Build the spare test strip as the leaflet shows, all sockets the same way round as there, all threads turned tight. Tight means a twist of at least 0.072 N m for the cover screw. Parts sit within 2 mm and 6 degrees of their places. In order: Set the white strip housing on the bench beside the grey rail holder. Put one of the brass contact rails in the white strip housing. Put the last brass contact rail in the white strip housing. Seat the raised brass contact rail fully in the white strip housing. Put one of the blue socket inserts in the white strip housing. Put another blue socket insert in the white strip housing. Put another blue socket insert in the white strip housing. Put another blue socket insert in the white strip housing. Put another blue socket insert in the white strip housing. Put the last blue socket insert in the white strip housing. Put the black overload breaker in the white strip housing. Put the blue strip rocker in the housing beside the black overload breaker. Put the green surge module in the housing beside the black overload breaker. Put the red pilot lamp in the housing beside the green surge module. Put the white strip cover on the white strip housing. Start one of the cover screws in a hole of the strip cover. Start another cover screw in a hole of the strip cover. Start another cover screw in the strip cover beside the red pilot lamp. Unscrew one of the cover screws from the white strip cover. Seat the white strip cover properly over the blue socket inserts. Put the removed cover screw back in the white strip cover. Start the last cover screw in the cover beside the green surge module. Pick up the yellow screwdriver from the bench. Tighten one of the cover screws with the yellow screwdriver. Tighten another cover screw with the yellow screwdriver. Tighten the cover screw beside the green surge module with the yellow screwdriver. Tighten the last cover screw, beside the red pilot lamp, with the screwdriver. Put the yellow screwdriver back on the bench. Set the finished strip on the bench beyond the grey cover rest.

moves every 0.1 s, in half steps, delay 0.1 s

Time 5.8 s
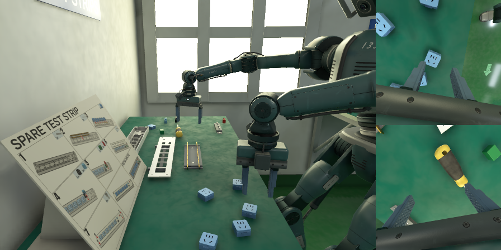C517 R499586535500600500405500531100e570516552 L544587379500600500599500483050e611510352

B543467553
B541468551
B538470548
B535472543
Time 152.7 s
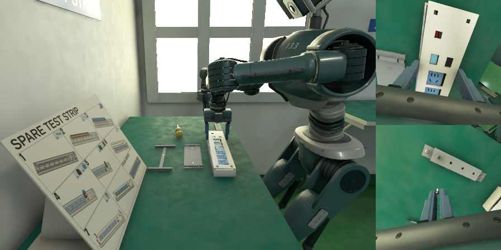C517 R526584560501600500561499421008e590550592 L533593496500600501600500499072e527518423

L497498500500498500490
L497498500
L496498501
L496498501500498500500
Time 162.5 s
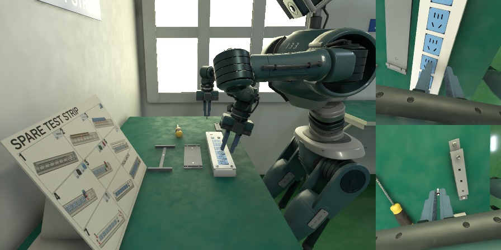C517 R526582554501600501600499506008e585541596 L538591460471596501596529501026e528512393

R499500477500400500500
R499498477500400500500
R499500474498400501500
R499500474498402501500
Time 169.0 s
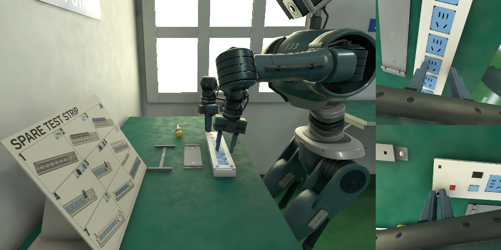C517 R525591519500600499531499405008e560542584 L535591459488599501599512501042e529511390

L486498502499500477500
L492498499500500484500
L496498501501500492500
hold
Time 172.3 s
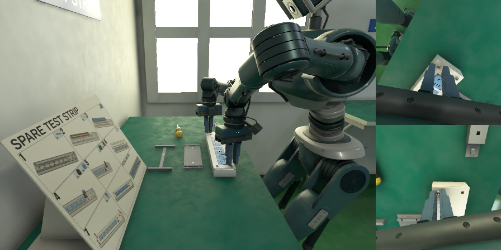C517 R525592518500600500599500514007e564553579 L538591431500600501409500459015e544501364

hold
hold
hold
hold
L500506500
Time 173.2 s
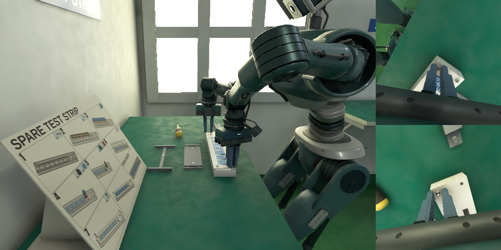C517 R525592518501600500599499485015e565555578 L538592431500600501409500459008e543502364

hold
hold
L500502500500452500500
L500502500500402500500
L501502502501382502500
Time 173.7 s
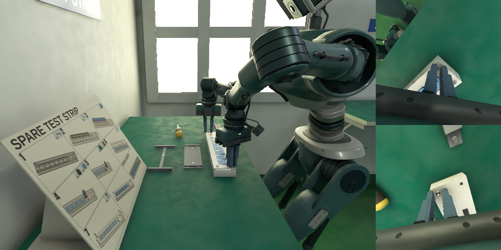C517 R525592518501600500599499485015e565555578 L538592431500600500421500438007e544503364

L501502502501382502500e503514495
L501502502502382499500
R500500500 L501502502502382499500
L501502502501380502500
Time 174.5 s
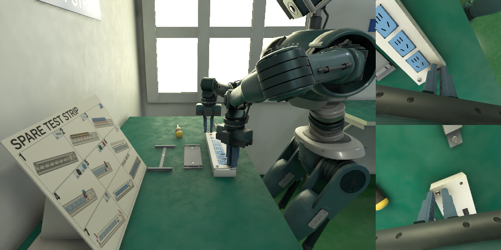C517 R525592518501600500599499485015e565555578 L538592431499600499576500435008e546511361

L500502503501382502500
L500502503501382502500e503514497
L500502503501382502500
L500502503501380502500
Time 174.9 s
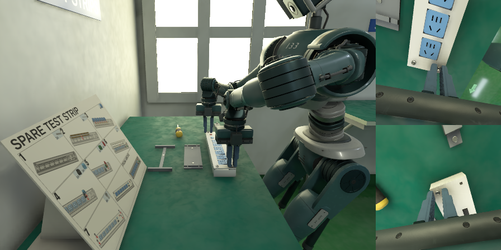C517 R525592518501600500599499485015e565555578 L538592431500600499599501516008e546514360

L500502503501380502500
L500502503503382500500e507518496
L500500503501382502500
L498500501501380502500
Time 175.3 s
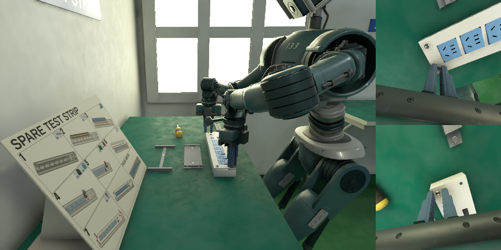C517 R525592518501600500599499485015e565555578 L538592431501600499550501587008e548518359

L498500501501380502500e507516496
L498500501500382500500
L498500501500382500500
L498500501500382500500e506514498
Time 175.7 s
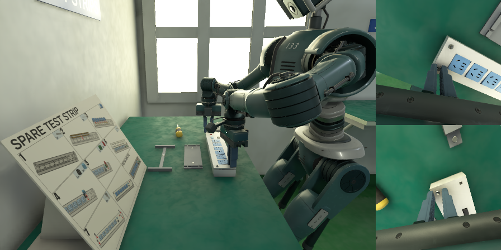C517 R525592518501600500599499485015e565555578 L538592431501600500464501593008e549522359

L500500500501384502500
L500500500501382502500
L500500500500390500500
L500500500500432500500e502504499
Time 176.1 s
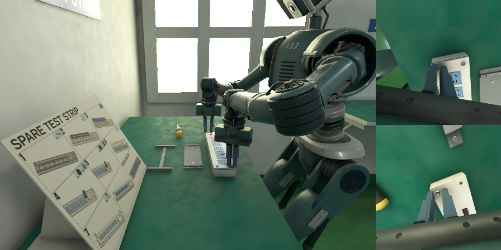C517 R525592518501600500599499485015e565555578 L538592431500600501405500532008e551526358

L500498500500474500500
hold
hold
hold
R499486498 L500488500
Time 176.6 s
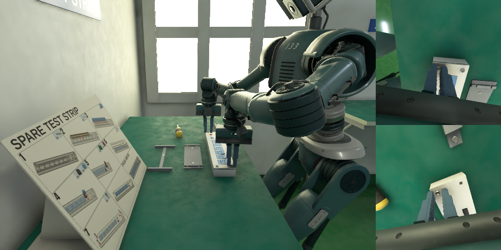C517 R525592518501600500599499485015e565555578 L538592431500600501401500512008e552526357

R501474492 L502476499
R502476462500498500500 L500464494
R502486428500494500500e453508448 L500460484
R499492399500490500500e435500432 L501470455
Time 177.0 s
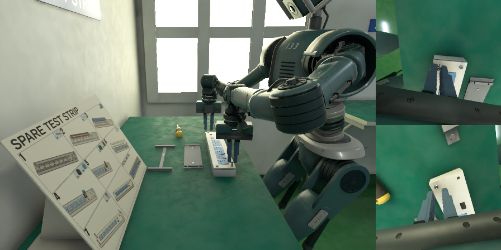C517 R525588515501600500599499485015e562555575 L538587431500600501401500512008e552524357

R500496382500488500500e432502413 L501486421
R502498375500488500500 L503496398
R502498375501490502500 L501498389
R502500375501490502500 L501498384
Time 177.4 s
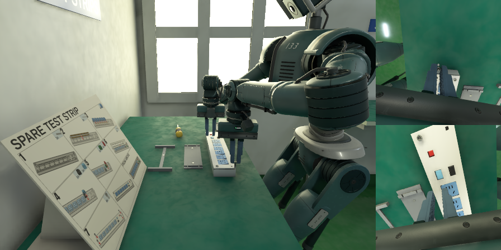C517 R525587491501600500600499493015e548556556 L538583415500600501401500512008e566519346

R500500377498488501500 L501498384
R502498375498488501500 L501498384500500500500
R502498375500488500500 L499498388
R500500377500490500500 L500498401
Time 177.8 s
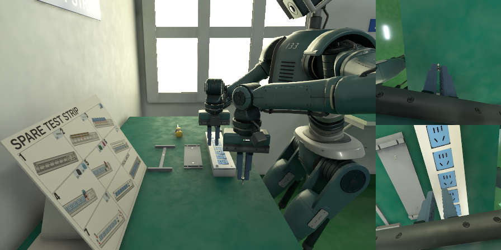C517 R525587463501600501600499501015e541556531 L538582390500600501401500512008e590513337

R499500381498490501500 L500498419
R500500395498490501500 L500498445
R501504418497492500500 L502500465
R500514453497496500500 L501500483500500500500
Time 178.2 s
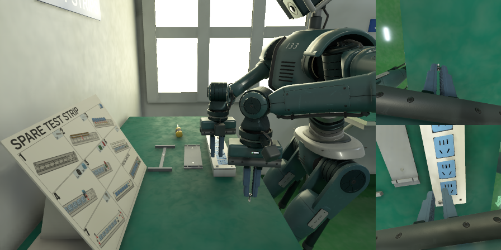C517 R526587438501600501600499509015e540550507 L539582372500600501401500512008e602510335

R497522481 L499500496
R497518497
hold
hold
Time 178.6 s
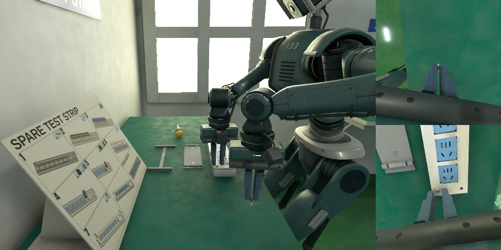C517 R525591431501600500599499511015e541549502 L539582370500600501401500512008e603509335

hold
R498506501
R498510501
R498510501
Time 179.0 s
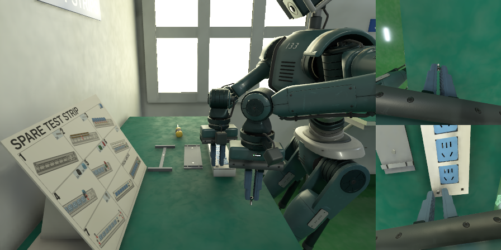C517 R525592432501600500599499511015e541549502 L539582370500600501401500512008e603509335

hold
R500502500
R500500500500500500485
hold
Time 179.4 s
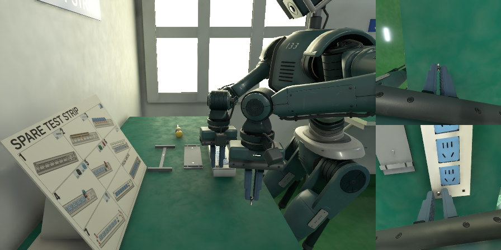C517 R525593432501600500599499511015e541550503 L539582370500600501401500512008e603509335

hold
R500500500
hold
hold
R500500500503454500500
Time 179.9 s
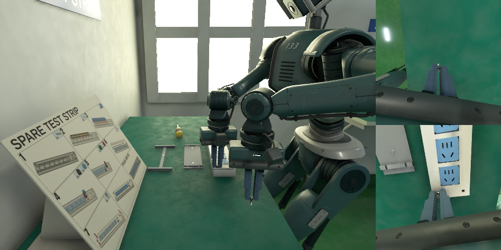C517 R525593432501600500599499511008e541550503 L539582370500600501401500512008e603509335

R500500500503408500500
R500500500502390499500
R501502502500388500500
R500502500500390500500
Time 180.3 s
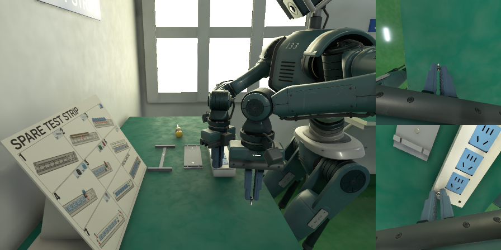C517 R525593432501600501573498568008e539546503 L539582370500600501401500512008e603509335

R500502500503390500500
R498500501503388500500e490482503
R498500501502388499500
R500500500502390499500
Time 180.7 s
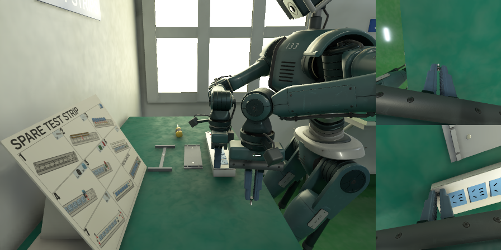C517 R525593432500600501499499600008e536541504 L539582370501600501401500512008e603509335

R500502500502390499500
R500502500502388499500
R498502501502388499500
R500500503502388499500
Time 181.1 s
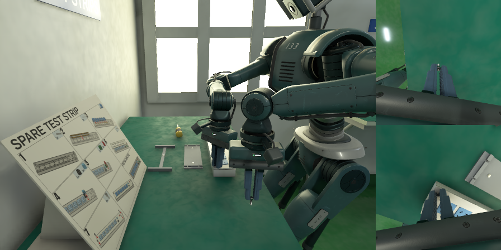C517 R525592432499600501426499567008e534536505 L539582370500600501401500512008e603510335

R500500503502388499500
R498500501503388500500
R500500500503388500500
R500500500502388499500e497490503
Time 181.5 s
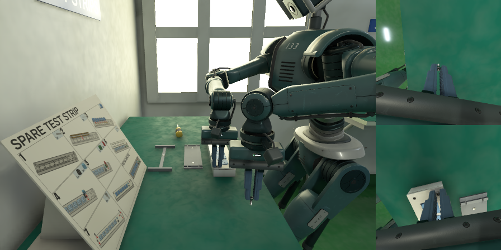C517 R525592432499600500400499491008e532532506 L539582370500600501401500512008e603510335

R500500500502388499500
R500500500502388499500
R502500499502390499500
R500500500502390499500
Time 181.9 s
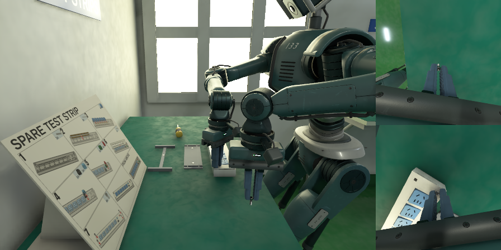C517 R525592432499600499440499420008e531529506 L538582370500600501401500512008e603509335

R501500502502388499500
R501500502502388499500
R498500501503388500500
R498500501503388500500
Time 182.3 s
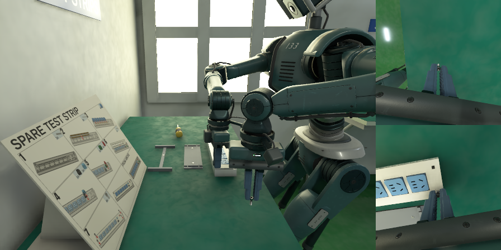C517 R525592432501600498518498402008e530526506 L539582370500600501401500512008e603509335

R498500501503388500500
R497500503503388500500
R498500501503396500500
R498498501503434500500
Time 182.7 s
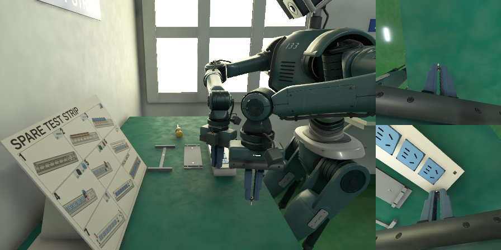C517 R525592431501600499585499447008e530523505 L539582370500600501401500512008e603509335

R497496503
R498496501500496500500
hold
hold
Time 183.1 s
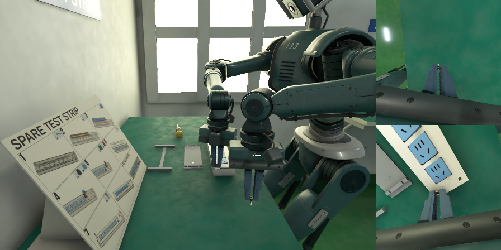C517 R525592432501600500593499464008e530522504 L539582370500600501401500512008e603509335

R500500500
R500502500500500500510
R500502500500500500508
hold
hold
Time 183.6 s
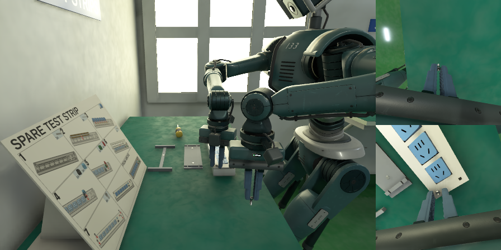C517 R525592432501600500593499464016e530523504 L539582370500600501401500512008e603509335

hold
R500494500e500502500
R500488500500508500500e500502503
R501490502500546500500
R501496502500588500500
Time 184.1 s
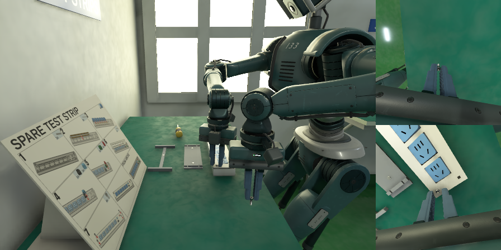C517 R525591432501600500591499458016e530523505 L539582370500600501401500512008e603509335

R500500500498608501500
R500500500498610501500
R500500500498610501500
R500500500498610501500
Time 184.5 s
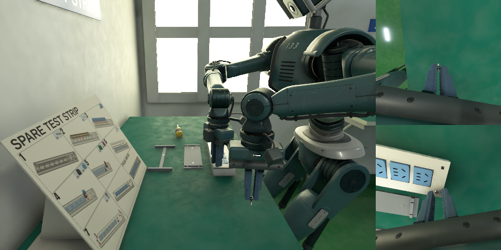C517 R525591432501600499534499406016e530524505 L539582370500600501401500512008e603509335

R500500500498612501500
R502500499498612501500e504518505
R502500499497610503500
R500500500497610503500
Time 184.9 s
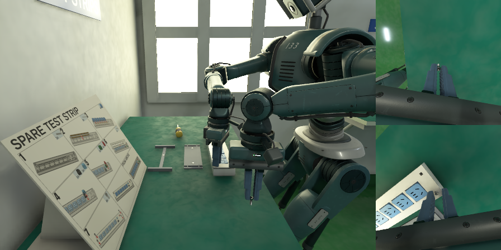C517 R525591432500600499453499412016e531526506 L539582370500600501401500512008e603509335

R500500500497612500500
R502500499497612500500
R500500500498612501500
R500500500498612501500
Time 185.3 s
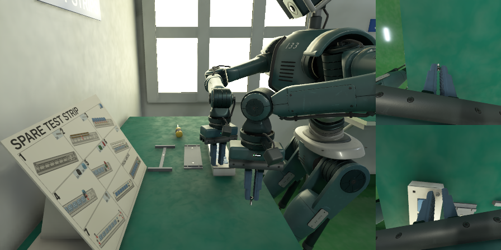C517 R525591432499600499403499475016e531529506 L539582370500600501401500512008e603509335

R502500499498612501500
R502500499498610501500
R502500499498610501500e509522498
R500500500498610501500
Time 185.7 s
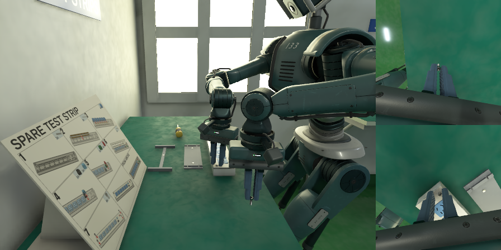C517 R525591432499600500417499555016e532532505 L539582370500600501401500512008e603509335

R500500500498612501500
R500500500498612501500
R499500498497612500500
R500500500497610500500
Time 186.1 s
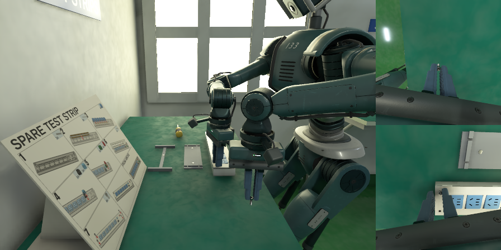C517 R525591432500600501485499599016e534537505 L539582370500600501401500512008e603509335

R500498500498610501500
R502500499498604501500e513526494
R500500497500566500500
R500500500500524500500
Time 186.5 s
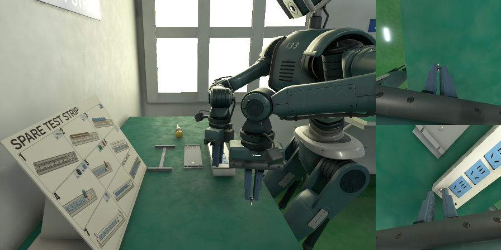C517 R526591432501600501558499582016e536541504 L539582370500600501401500512008e603509335

hold
hold
R501502504499500498500
R502504509497500497500
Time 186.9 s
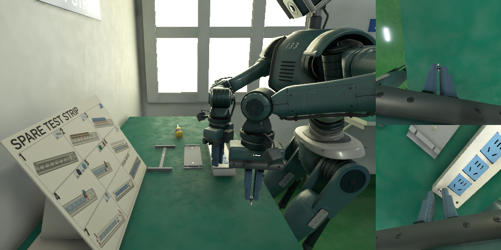C517 R525591432500600501561499579016e537542504 L539582370500600501401500512008e603509335

R501506507
R500508503
R500506500
R500504500
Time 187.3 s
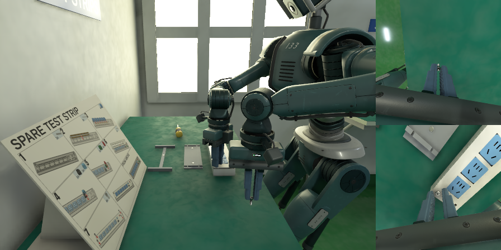C517 R526592433502600500561499579016e537543506 L539582370500600501401500512008e603509335

R500502500500500500484
hold
hold
hold
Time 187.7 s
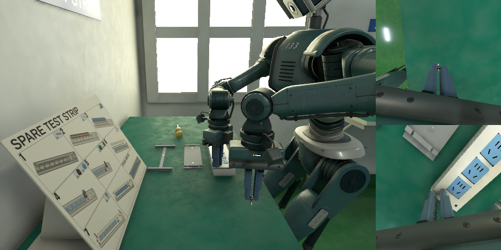C517 R526592433502600500561499579008e537543506 L539582370500600501401500512008e603509335

hold
hold
R500500500502452499500
R500500500503406500500
R500500500501388502500
